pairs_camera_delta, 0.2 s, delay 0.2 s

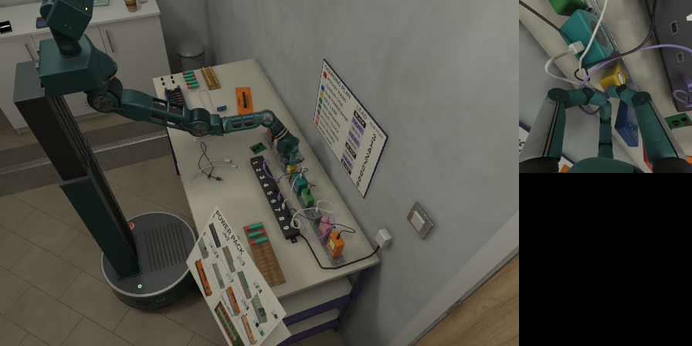R 145 -51 1600, 27 59 76, -73 -39 56, 3, tips 0 -7 136, 10 6 153, -9 5 137. Base. Camera 1298, 1 -64 -77

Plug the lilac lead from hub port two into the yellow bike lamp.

position x=+0 y=+4 z=+5 rotation rx=+0.0 ry=+0.0 rz=+0.0 grip=-3 thumb thumb_x=+0 thumb_y=+11 thumb_z=-9 index index_x=-10 index_y=-6 index_z=-6 middle middle_x=+16 middle_y=-9 middle_z=-15 | base forward=+0 left=+0 turn_left=+0.0
